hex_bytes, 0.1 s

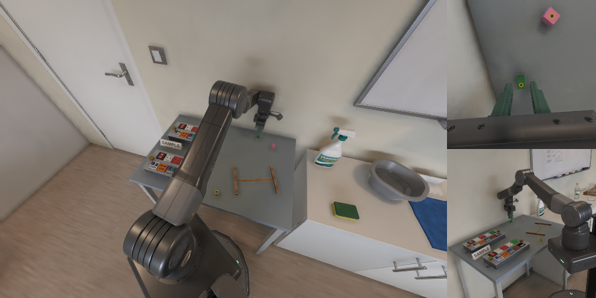R 214 689 711, 0 100 -1, -38 -1 -93, 27. Base. Head -43 50. Camera 737, 0 77 64, 100 0 0

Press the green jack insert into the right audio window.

7FD801807800800800C00800800800800800
